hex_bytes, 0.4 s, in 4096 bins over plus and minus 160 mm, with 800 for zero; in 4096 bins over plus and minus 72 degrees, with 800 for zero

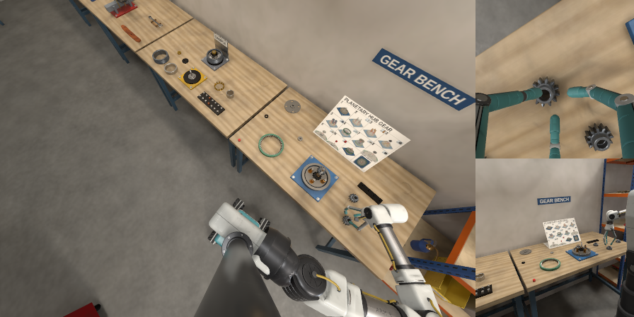R 639 1061 56, 0 100 0, 28 0 96, 43, tips 0 -28 199, 25 14 199, -24 14 199. Base. Camera 1123, -1 93 36, 100 1 0

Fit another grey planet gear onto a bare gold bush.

7E47BF80A7FF800809C0A800800800800800800800800800800800800
